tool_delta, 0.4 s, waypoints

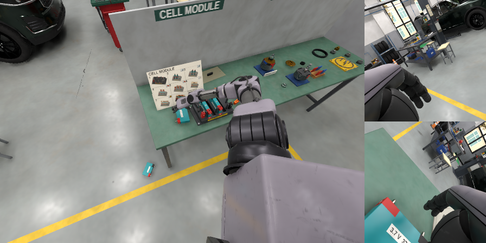R -5 834 607, -6 95 31, -98 0 -19, 96, tips 15 -12 123, 26 106 124, 5 106 126, -11 40 66, -27 38 59. L -120 731 -325, -27 94 19, 95 29 -9, 42, tips 15 -18 124, 23 -75 125, 5 -75 125, -13 -76 122, -34 -76 109. Base. Camera 1715, 0 86 52, 100 0 0

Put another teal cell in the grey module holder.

R503494508500501500500t500500500i500500500m500500500r500500500l500500500 L500500500500500500501t500500500i500500500m500501500r500500500l500500500 B500500500
